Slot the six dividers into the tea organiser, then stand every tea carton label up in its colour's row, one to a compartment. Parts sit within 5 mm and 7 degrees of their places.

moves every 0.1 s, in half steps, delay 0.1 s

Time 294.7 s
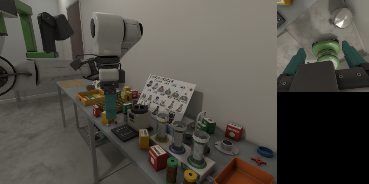C517 R481547361500600500524500403094e451524429

hold
B502503504
B508510513
B515519525
B521527537
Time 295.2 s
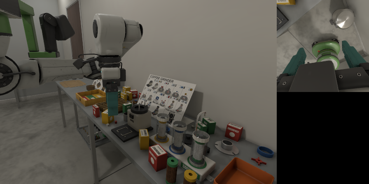C517 R482547369500600500527500404094e451524433

B526535546
B530541553
B532544558
B533545560
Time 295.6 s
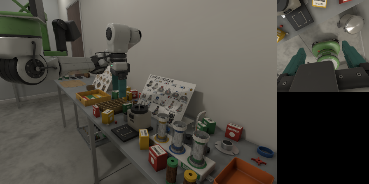C517 R482547411500600500541500409094e442524467

B532544558
B530540554
B526534547
B520527537
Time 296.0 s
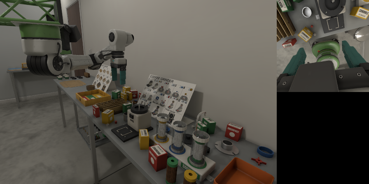C517 R474547459500600500556500417094e425524509

B514519525
B507509512
hold
hold
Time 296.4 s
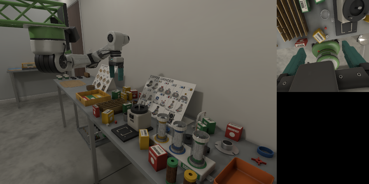C517 R469547477500600500561500421094e414524527

hold
R500500500
R500492500e500494500
R500478500e500478500
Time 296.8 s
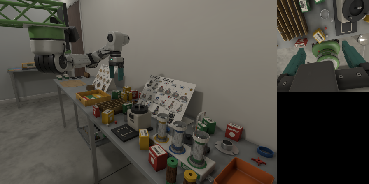C517 R469547476500600500561500421094e414524527

R500464500e500464500
R500460498e500460500
R500468500e500468500
hold
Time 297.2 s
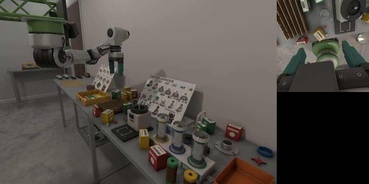C517 R469539476500600500561500421094e414518527

hold
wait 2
R500498498
hold
hold
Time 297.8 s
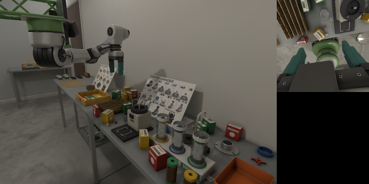C517 R469539476500600500561500421094e414516527

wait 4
R492516519500500500460
R482536540500500500460e440518506
R472558563500500500460e408514505
R466572578e388510501
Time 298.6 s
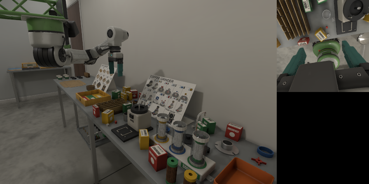C517 R467542480500600500561500421094e409518527

R463580588e381516496
R461580590500500500460e390508489
R463582592500500500460e404510484
R461580592500500500460e416508480
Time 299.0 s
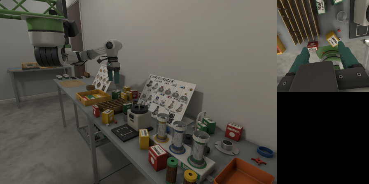C517 R460559498500600500561500421070e386521527

R461582590500500498460e426506479
R461582590500500500466e440510482
R463580590
R463580590
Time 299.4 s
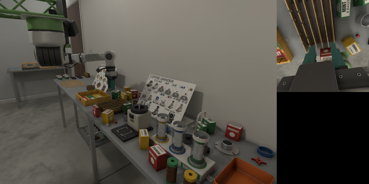C517 R452577517500600499561499421034e370523523

R465580588
R468578580
R477568553
R489554527
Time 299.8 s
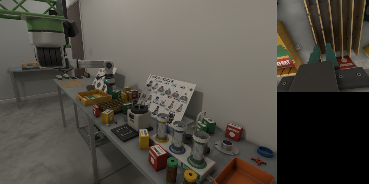C517 R444594536500600499561499421018e364531519

R497530508
hold
hold
hold
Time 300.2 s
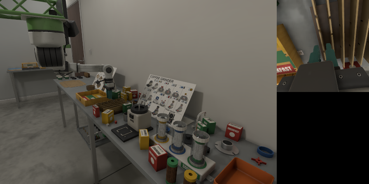C517 R443601539500600499561500421018e364535518

hold
hold
hold
R500498500
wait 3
R500520502502500498500
R500542502
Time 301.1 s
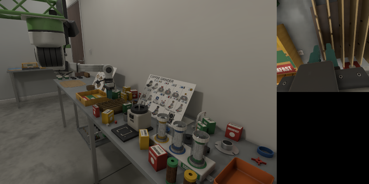C517 R443601539500600500561500421018e364535518

R500552502
R500546500
R500528500
hold
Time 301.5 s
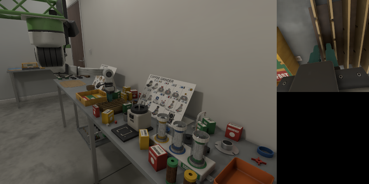C517 R443610540501600500561500421018e364540516

hold
R500498500500498500482
hold
R500500500500500500500
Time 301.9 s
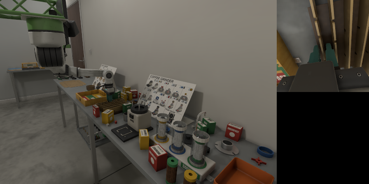C517 R443612540501600500561500421018e364541516

hold
hold
hold
hold
hold
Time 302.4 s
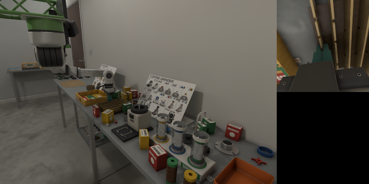C517 R443612540501600500561500421004e364541516

hold
hold
R500472500
R500444500
R496416502500498500500
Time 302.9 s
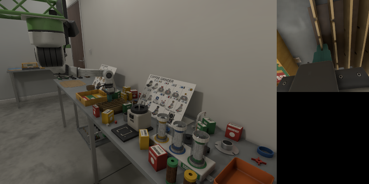C517 R443610540501600500561500421003e364540516

R491404509498490500500
R469412533500466500500e480454504
R447438558500442500500e469464495
R431468577500424500500e469484489
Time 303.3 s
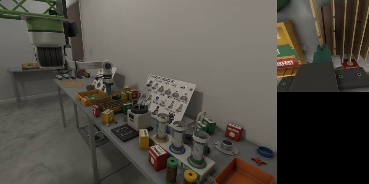C517 R440592543500600500569500428003e361532518

R426490586500414500500e473498487
R422500588500412500500e479502488
R420500588500412500500e485500491
R420500588500412500500e494498497
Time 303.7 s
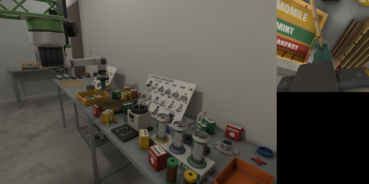C517 R425588560501600500598499479003e356530516

R422502586502412500500e500496502
R428514584502416502500e508502503
R435528575500426502500e517506506
R457542549500452502500
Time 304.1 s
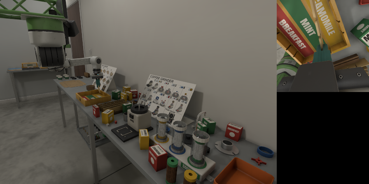C517 R409589579501600500591499542003e356530516

R480544522502478500500
R497530506502494500500
R500512502
hold
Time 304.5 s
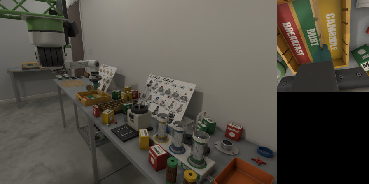C517 R403597586500600500578500562003e358533516

hold
hold
R500504498496500498500
R500512498494500497500
R500514498496500496500
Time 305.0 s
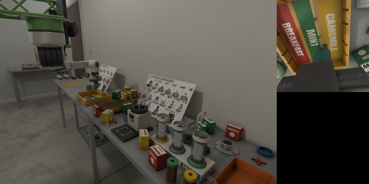C517 R403598586501600499579500562003e359533516

R500512500498500496500
R498510502
R498508504
R498506502502500504500
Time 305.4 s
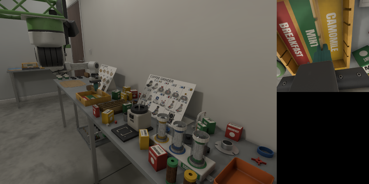C517 R403601586503600497579500562003e360535516

R500508500505500506500
R502512498504500504500
R502518498504500502500
R502524498
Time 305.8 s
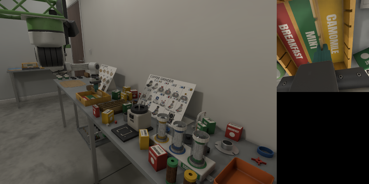C517 R403603586501600499579500562003e360536516

R500528498
R500530500
R500530500
R500522500500500502500
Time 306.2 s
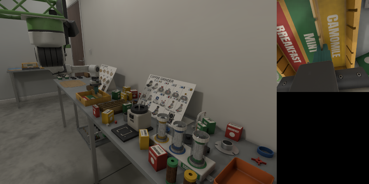C517 R403608586500600500579500562003e361539515

R500514500
hold
hold
hold
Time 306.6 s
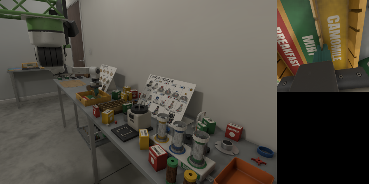C517 R403612586499600500579500562003e362540515

hold
R500500498500500500513
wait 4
R500500500
hold
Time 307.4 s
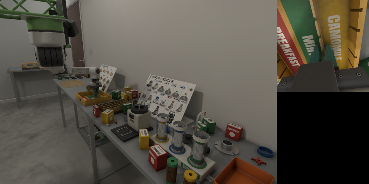C517 R403612586499600500579500562016e362540515

hold
hold
R500470500e490480501
R504440496500504500503e482464504
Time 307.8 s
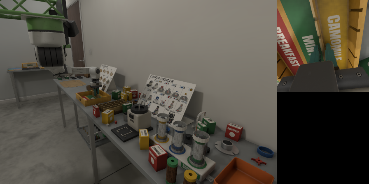C517 R403612586499600500579500562016e362540515

R520424478500520500500
R542430454500542500500
R565454425500564500500
R581482405500582498500e483498492
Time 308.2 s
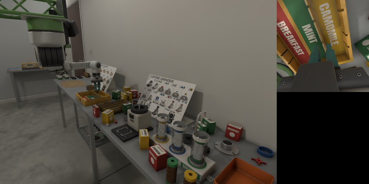C517 R409597579499600501590500544019e357534515

R590498396498590498500e498502498
R590500396498592500500e508502503
R592500396498592500500e519502510
R590500396498592500500e528500515
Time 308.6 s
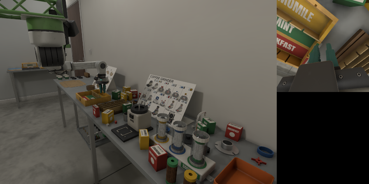C517 R427596557500600501598500481019e356534515

R588500399500590500500e536498518
R583504405500584500500e544500520
R559520432498560500500e538508514
R534532460498534500500
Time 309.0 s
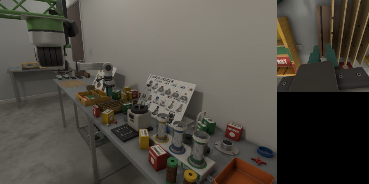C517 R445597537500600501568501427019e363533518

R515524484
R504508496
R498500500500500498500
hold
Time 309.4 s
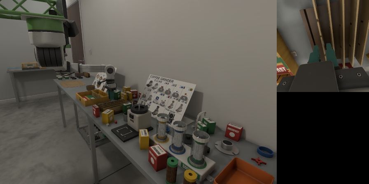C517 R447601534500600500561500421019e367536519

R500500500500500500500
hold
R500504500
R500520500
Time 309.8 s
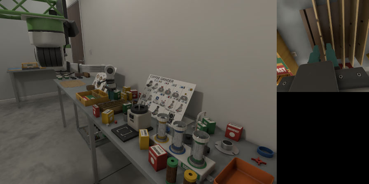C517 R447601534500600500561500420019e366536519

R500540500
R500548500
R500544502
R500528500
